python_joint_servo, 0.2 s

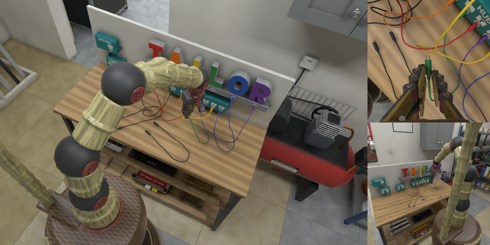R joints 17 5 35 88 11 49 -76, 583 -129 173, 10 12 -99, 78 -62 0, 10. Torso joints 215. Base. Camera -144 -344 1164, 55 17 -82, 41 -91 9
arm.servo_j([0.299, 0.090, 0.607, 1.542, 0.190, 0.847, -1.325])
arm.gripper.move(0.010)
torso.move(0.215)
base.move(0.000, 0.000, 0.000)

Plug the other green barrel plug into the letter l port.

arm.servo_j([0.311, 0.143, 0.570, 1.475, 0.166, 0.849, -1.022])
arm.gripper.move(0.000)
